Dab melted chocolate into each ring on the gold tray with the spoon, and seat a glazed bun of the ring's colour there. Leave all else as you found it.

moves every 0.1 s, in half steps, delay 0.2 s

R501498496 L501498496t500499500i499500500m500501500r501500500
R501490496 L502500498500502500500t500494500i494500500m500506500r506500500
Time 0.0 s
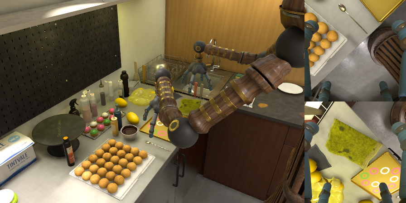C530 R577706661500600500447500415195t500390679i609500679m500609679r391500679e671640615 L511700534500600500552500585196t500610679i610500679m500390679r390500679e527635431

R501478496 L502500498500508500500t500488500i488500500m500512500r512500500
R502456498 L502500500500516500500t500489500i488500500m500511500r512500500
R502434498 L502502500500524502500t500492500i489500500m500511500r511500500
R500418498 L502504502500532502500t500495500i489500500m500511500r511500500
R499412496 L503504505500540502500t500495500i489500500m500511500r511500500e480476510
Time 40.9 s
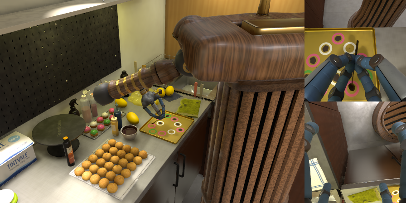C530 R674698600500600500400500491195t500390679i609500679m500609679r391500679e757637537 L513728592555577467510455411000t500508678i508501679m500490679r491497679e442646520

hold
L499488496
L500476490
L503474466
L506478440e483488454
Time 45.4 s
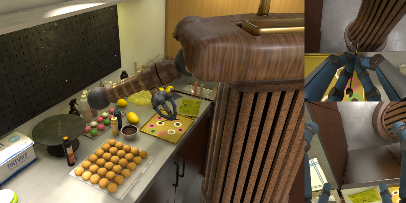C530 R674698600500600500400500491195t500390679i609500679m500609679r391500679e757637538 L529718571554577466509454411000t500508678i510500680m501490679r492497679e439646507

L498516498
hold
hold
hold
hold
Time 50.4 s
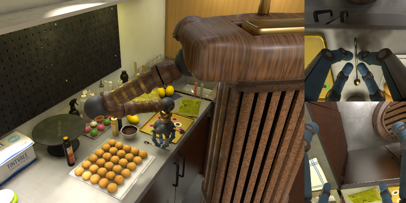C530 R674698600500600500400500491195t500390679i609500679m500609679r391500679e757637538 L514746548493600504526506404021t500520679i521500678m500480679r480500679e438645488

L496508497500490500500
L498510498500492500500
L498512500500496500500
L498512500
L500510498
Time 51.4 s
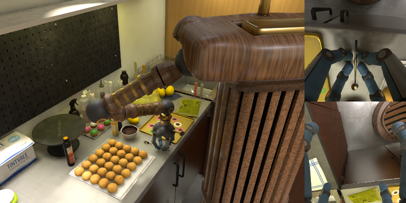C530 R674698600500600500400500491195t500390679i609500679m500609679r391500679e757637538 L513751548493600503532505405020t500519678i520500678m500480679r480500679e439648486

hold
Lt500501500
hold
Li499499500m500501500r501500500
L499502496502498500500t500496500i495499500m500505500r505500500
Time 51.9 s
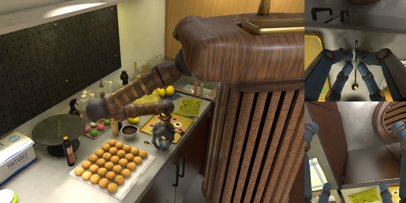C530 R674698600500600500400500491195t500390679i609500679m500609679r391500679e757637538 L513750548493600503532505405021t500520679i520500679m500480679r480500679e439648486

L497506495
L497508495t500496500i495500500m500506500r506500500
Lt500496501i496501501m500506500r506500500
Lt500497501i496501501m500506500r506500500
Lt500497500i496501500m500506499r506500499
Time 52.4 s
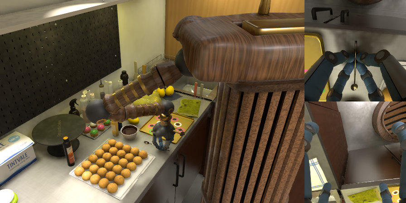C530 R674698600500600500400500491195t500390679i609500679m500609679r391500679e757637538 L513751548493600504533506406011t500515678i514499678m500485679r485500679e439648485

Lt500496500i495500500m500507499r507500499
Lt500495500i499500500m500502499r502500499
Lt500495500
Lt500498498i497500498m501506497r505500497
Lt500496497i491500496m501512495r511501495
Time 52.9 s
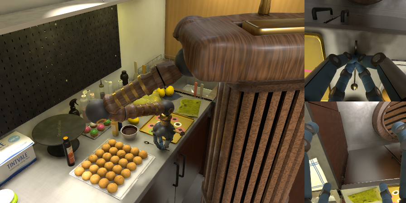C530 R674698600500600500400500491195t500390679i609500679m500609679r391500679e757637538 L513750548493600504533506406003t500511680i511500680m499488681r488499681e439647485

Lt500495497i490500495m501513494r512501494
hold
hold
L496504497t500495497
L496498497r511501494
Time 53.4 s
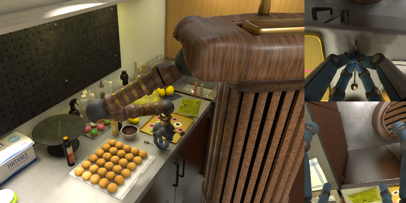C530 R674698600500600500400500491195t500390679i609500679m500609679r391500679e757637538 L513750548493600504533506406001t500510679i510501679m499490680r490499680e439648485

L498492498t500494497i490499495m501512494r512501494
L498486498t500494496i489498494m501512493r513501493
L500478498t500493496i488498493m501513492r514501492
L500472498t500492495i487498492m501514491r515501491
L500472498i486498492m501516491r517501491
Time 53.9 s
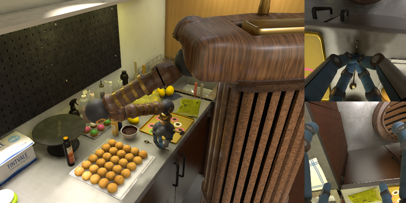C530 R674698600500600500400500491195t500390679i609500679m500609679r391500679e757637538 L513748548493600504533506406000t500510679i509502679m499491680r490499680e439646485

L500478498t500491495i485498491m501517490r518501490
Lt500490494i484498490m501518489r519501489
L500498498t500489494i483498490m501519488r520501488
Lt500488493i482498488m501520487r521501487
L500498498i480498488m501521486r522501486
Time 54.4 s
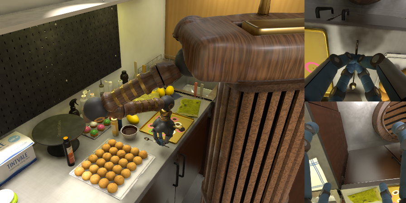C530 R674698600500600500400500491195t500390679i609500679m500609679r391500679e757637538 L513743548493600504533506406000t500510678i509502679m499491680r491499680e438645485

L500496498t500487492i479498487m501523485r523501485
L500488498t500486491i478498486m501524484r524501484
L498474500i477498485m501525483r525501483
L494448501t500485490i476498483m501526482r526501482
L485430505498500500500t500484489i475498482m501527481r527501481
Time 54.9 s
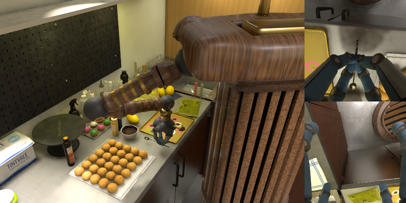C530 R674698600500600500400500491195t500390679i609500679m500609679r391500679e757637538 L513741548493600504533506406000t500509678i509502679m499491680r491499680e437643485

L469432512491502486500t500483489i473498481m501528480r528501480
L453442519483504472500
L442448525480504465500e480432465
L433454529481504463500e488448471
L428458532481504462500t500483489r528501480
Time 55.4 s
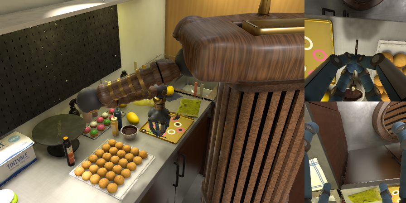C530 R674698600500600500400500491195t500390679i609500679m500609679r391500679e757637537 L506724551506600495531493405000t500510678i509501679m500491680r491499680e431627480

L421460539479504461500
L411460545478506459500
L411468547478506459500
L418480543479504461500
L441512529485504473500
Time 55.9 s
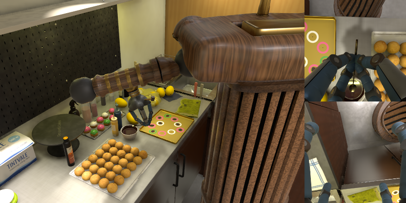C530 R674698600500600500400500491195t500390679i609500679m500609679r391500679e757637538 L485712561541588475519465408000t500510678i510501679m500491680r491499680e428619485

L471550512494502489500
L493562503
L500544498
L502522498
L502508498
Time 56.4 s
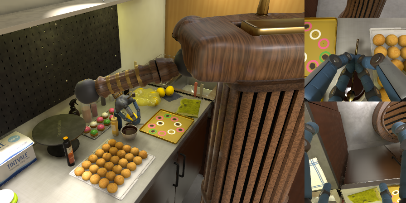C530 R674698600500600500400500491195t500390679i609500679m500609679r391500679e757637537 L474720566555576467510454412000t500510678i510501679m500491680r491499679e431628493

L502494498t500486491i476499484m500524484r524502484
L500480498500500500500t500492495i485498491m501515491r515502491e495484503
L503460496t500499499i495498497m501505497r505503497e492472500
L509436498m502505497r504503497
L538438502t500498498i495498496m503504496r504504496
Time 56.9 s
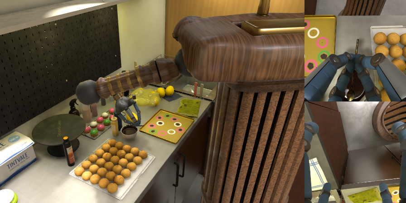C530 R674698600500600500400500491195t500390679i609500679m500609679r391500679e757637537 L474719567555577467510455412000t500510679i511501680m500491680r491499680e430626493

L584460507
L616482511i494498497m504504497r504504497e509532524
L626492513t500494496i489498494m503510494r510503494e512538533
L626498511t500487493i480498488m502520488r520503488e512532543
L624500511t500498501i496498500m502502500r498502500e512530551
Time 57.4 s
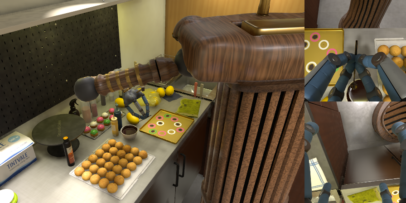C530 R674698600500600500400500491195t500390679i609500679m500609679r391500679e757637538 L494708569554577467510455411002t500511678i511501679m500490679r490500679e430627496

L620508510t500500499i495498497m502504497r504502497
L614520511t500493494i486498490m502514490r515502490
L582542506t500484489i474498482m502526482r527502483
L536566501t500483490i474498482m502527482r527501482
L506564499r527501482e515530505
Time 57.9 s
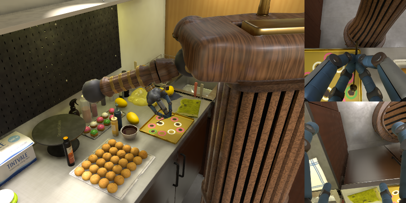C530 R674698600500600500400500491195t500390679i609500679m500609679r391500679e757637538 L527711572554577466510454412000t500511677i509502678m499491678r490500678e435637510

L499544496i474498482m501527482r527500482
L497522495
hold
Lt500503501i499498500m501502500r502500500
Lt500499499i495498497m501506497r506500497
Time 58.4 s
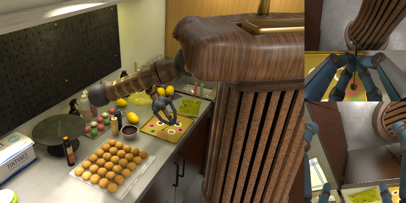C530 R674698600500600500400500491195t500390679i609500679m500609679r391500679e757637537 L529724572555577467510454412000t500510677i508502678m499492679r491500679e438642510

Lt500492495i485497491m501516490r516500490
L500490500t500483490i475498483m501526482r526501482
L500480498t500483489i473498481m501527481r527500481
L498458498
L495434497
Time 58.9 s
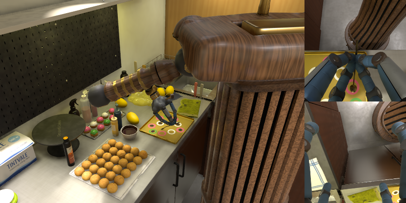C530 R674698600500600500400500491195t500390679i609500679m500609679r391500679e757637537 L529722573555577467510455412000t500511678i510502679m500492679r491500679e437641510

L462436494
L418458490t500484490e477456463
L387480485e479460451
L405494487e489478463
L456498493e496492489
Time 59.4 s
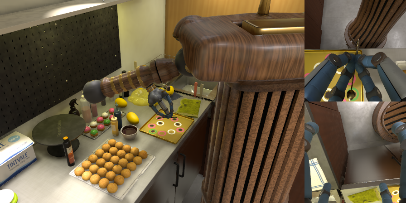C530 R674698600500600500400500491195t500390679i609500679m500609679r391500679e757637537 L517709571555577467510455411000t500511678i510501679m500492679r491499679e432631501

hold
hold
L502498498500500500500t500489493i480498487m501519487r519501487
Lt500495497i489498494m501510494r509502494
Lt500500499i496497497m502503497r502502497
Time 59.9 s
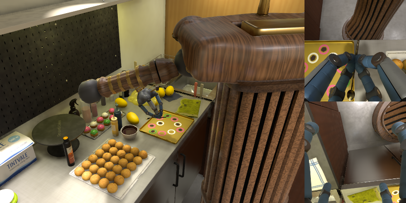C530 R674698600500600500400500491195t500390679i609500679m500609679r391500679e757637538 L508709570555577467510455412000t500511678i510501679m500492679r491499679e431630499

Li496497497
Lm503503497r503503498
Lr503503498
Lt500494497i489498494m503510494r509502495
L501502494502500502500t500488493i480498488m502520488r519502488
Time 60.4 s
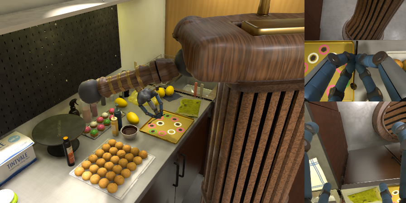C530 R674698600500600500400500491195t500390679i609500679m500609679r391500679e757637538 L507709570555577467510455411003t500512678i511501679m500490678r489500678e431630499

L504506489505500505500t500483490i474498482m502526482r526501482
L510514482508498512500r525501483
L514524470510498520500m502525483
L517536458516498530500i475497483r525501483
L520546451521498537500r526501483
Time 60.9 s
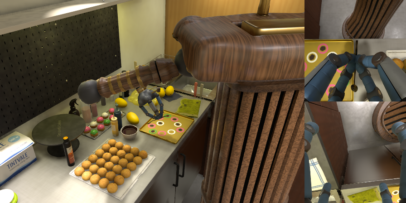C530 R674698600500600500400500491195t500390679i609500679m500609679r391500679e757637537 L509712567550581471514459410000t500510677i509502678m499492678r490500678e431629495

L520552451523496539500m501526483
L518556453523496539500i475498483r526500483e498494500
L515558456521498537500e502508511
L511562464521498537500t500484490m501526482
L509564467522498535500
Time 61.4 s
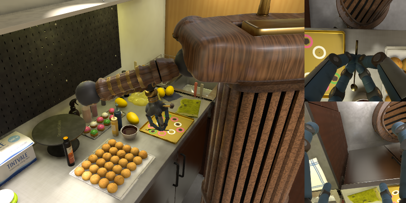C530 R674698600500600500400500491195t500390679i609500679m500609679r391500679e757637538 L513727555519598489526484405000t500510677i509503678m499492678r491500678e431629492

L504564472515498526500
L500562478509498516500
L498554487504500509500
L499540496
L498526498
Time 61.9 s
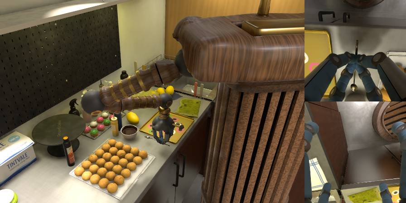C530 R674698600500600500400500491195t500390679i609500679m500609679r391500679e757637538 L514745549495600503529504405000t500510677i509503678m499492678r491500678e436642490

L498514500
L500506498
hold
hold
Lt500484490
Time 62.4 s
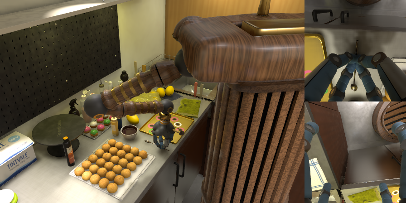C530 R674698600500600500400500491195t500390679i609500679m500609679r391500679e757637538 L513750549495600503529505404000t500510677i509503678m499492678r491500678e437644491

Lt500488492i480497486m501520485r521500485
Lt500498497i494497494m501505494r506500494
Lt500508501i508497500m501491500r492500500
Lt500510502i512498501m501488501r489500501
Li510498502
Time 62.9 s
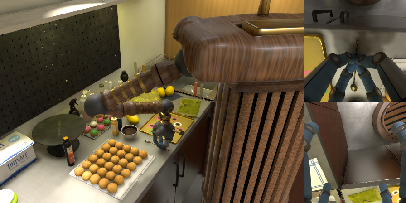C530 R674698600500600500400500491195t500390679i609500679m500609679r391500679e757637538 L513750549495600503529505404000t500511677i509502677m499491677r490500677e437644491

Lt500504501
hold
hold
Lm500499500
hold
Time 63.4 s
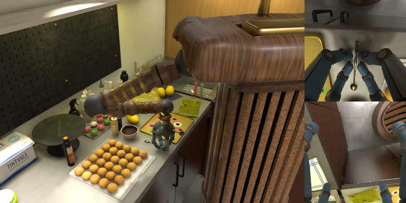C530 R674698600500600500400500491195t500390679i609500679m500609679r391500679e757637538 L513750549495600503529505404021t500521679i520500679m500480679r480500679e437644491

hold
L503498496502502502500
L503498495502504502500
L503500495
hold
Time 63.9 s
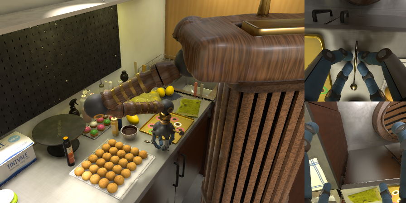C530 R674698600500600500400500491195t500390679i609500679m500609679r391500679e757637538 L514750548494600504528505404022t500521679i520500679m500479679r479500679e437644491

hold
L498504502500502502500t500499500i499500500m500501500r501500500
L495508505t500495500i495500500m500505500r505500500
L495506503
L496506501t500496500i496500500m500505500r505500500
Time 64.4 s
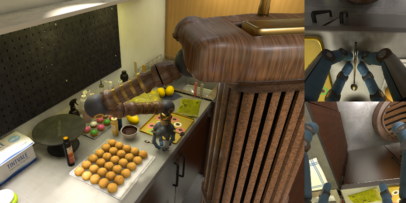C530 R674698600500600500400500491195t500390679i609500679m500609679r391500679e757637538 L514750548493600503526505404020t500519679i520500679m500480679r480500679e437645492

L496506499t500496501i496500501m500505500r505500500
Lt500496501i496500501m500505500r505500500
Lt500496501i496500501m500506500r506500500
Lt500495500i495500500m500506500r506500500
Lt500495500i500500499m500507499r507500499
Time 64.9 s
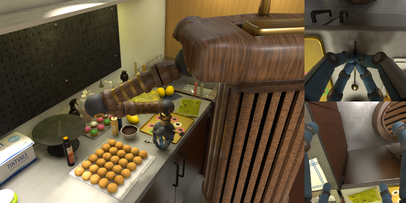C530 R674698600500600500400500491195t500390679i609500679m500609679r391500679e757637538 L514750549493600503526505404005t500511679i512500679m500487680r487500680e437644492

Lt500497498i495500497m500506496r506501496
Lt500495495i491500494m500509493r510501493
Lt500495496
Lt500493497i490499496m501510495r511501495
Lm501509496
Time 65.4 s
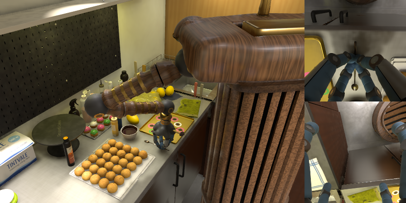C530 R674698600500600500400500491195t500390679i609500679m500609679r391500679e757637538 L513751549493600503526505404000t500509679i510501678m499490679r489499679e437645492

Lt500494497
Lr511501494
Lt500493496i490499494m501511494r512501493
L496502499t500492495i489499493m501512493r513501492
L496496499t500491495i488499493m501513493r514501492
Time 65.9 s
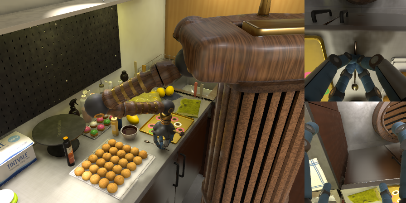C530 R674698600500600500400500491195t500390679i609500679m500609679r391500679e757637538 L514750549493600504526505404000t500509679i509501679m499490679r489499680e437645492

L498492498t500491495i487499492m502514492r515502491
L499486496t500490495i485499492m502516491r516502491
L500476498t500489494i484499491m501517490r517502490
L500470498t500489493i483499490m501518489r519502489
L500474498t500488493i481499489m501519488r520502488
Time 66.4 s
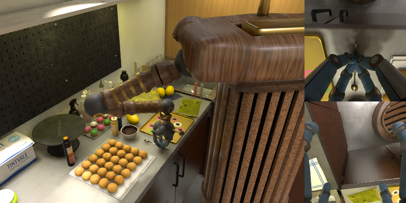C530 R674698600500600500400500491195t500390679i609500679m500609679r391500679e757637538 L513748549493600504526505404000t500508679i509501679m499490679r490498680e436643492

L500480498t500487492i480500487m501520487r521502487
L500488498t500486492i479499487m501522486r522502486
Lt500485491i478499486m501523485r523502485
Lt500485490i477499484m501524484r524502484
Lt500484490i476500484m501525483r525502483
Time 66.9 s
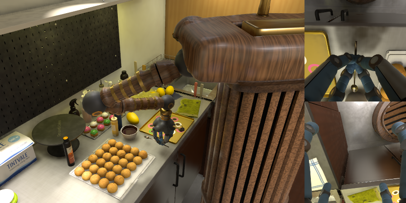C530 R674698600500600500400500491195t500390679i609500679m500609679r391500679e757637538 L513743549493600504526505404000t500508679i509500679m499490679r490498680e435641492

L500498498t500483489i475500482m501526482r526502482
L500488498i474500482m501527481r527502481e495490503
L498474500t500482488i473500481m501528480r528502480e491482504
L491452502499500496500e486466499
L482436507496500491500e481448494
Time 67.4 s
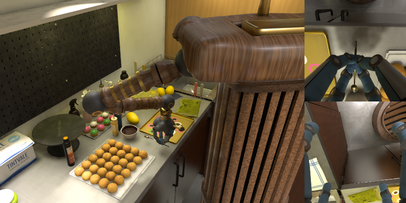C530 R674698600500600500400500491195t500390679i609500679m500609679r391500679e757637538 L513741549493600504526505404000t500508679i508500679m499490679r490498679e435639492

L467438514489500482500
L453446521483500472500e479430463
L443450527480502467500e495468446
L437454530479502463500e499480457
L430456533477502461500e494474489
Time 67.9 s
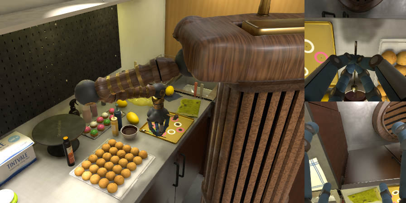C530 R674698600500600500400500491195t500390679i609500679m500609679r391500679e757637538 L505725553509599494526492404000t500508679i508500679m499490679r490498679e430624484

L420456541477502461500
L415458548476500458500
L420472545477500461500
L431492537480502465500
L457528522488502479500
